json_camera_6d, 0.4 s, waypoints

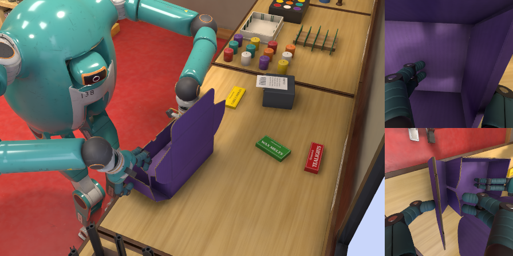R -153 137 1080, 28 34 90, 50 -85 17, 45, tips 0 -32 129, 12 30 131, -12 30 131. L -9 65 1272, 2 76 65, 58 -54 61, 90, tips 0 54 146, 12 -53 147, -12 -53 147. Base. Camera 933, -1 -73 -68
{"right": {"position": [-0.153, 0.137, 1.080], "rotation": [-0.823, -0.399, 0.404, 0.497, -0.851, 0.171], "gripper": 0.045, "thumb": [0.000, -0.032, 0.129], "index": [0.012, 0.030, 0.131], "middle": [-0.012, 0.030, 0.131]}, "left": {"position": [-0.009, 0.065, 1.272], "rotation": [-0.812, -0.362, 0.457, 0.583, -0.536, 0.611], "gripper": 0.090, "thumb": [0.000, 0.054, 0.146], "index": [0.012, -0.053, 0.147], "middle": [-0.012, -0.053, 0.147]}, "base": [0.000, 0.000, 0.000]}

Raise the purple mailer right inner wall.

{"right": {"position": [-0.126, 0.096, 1.091], "rotation": [-0.823, -0.401, 0.403, 0.500, -0.847, 0.180], "gripper": 0.043, "thumb": [0.000, -0.030, 0.129], "index": [0.012, 0.030, 0.131], "middle": [-0.012, 0.030, 0.131]}, "left": {"position": [-0.008, 0.070, 1.281], "rotation": [-0.812, -0.363, 0.458, 0.582, -0.563, 0.587], "gripper": 0.075, "thumb": [0.000, 0.054, 0.146], "index": [0.012, -0.045, 0.148], "middle": [-0.012, -0.053, 0.147]}, "base": [0.000, 0.000, 0.001]}
